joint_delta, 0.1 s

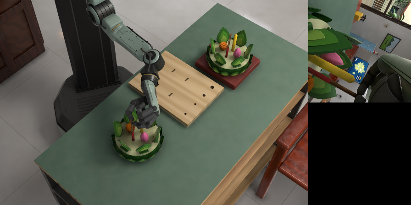R joints -24 13 82 -71 -53 -8, 714 51 171, 42 -88 -24, 90 44 -2, 0, tips 22 43 128, 25 65 131, 8 54 76, -14 51 67. Torso joints 749. Base. Camera 1549 -83 1480, -56 15 -81, 27 96 -1

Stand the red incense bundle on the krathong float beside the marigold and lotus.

R500500499499500500500t500498500i500502500m500499501r500500500
